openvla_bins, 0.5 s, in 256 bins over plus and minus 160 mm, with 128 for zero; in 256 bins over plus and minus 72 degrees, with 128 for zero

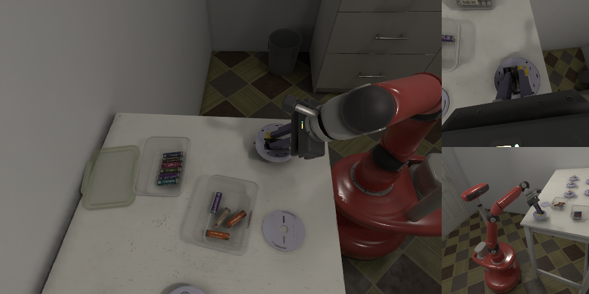R 127 -17 628, -48 20 85, 8 -96 27, 16. Camera 1519, -7 -55 -83

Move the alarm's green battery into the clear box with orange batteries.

129 131 130 142 128 127 4
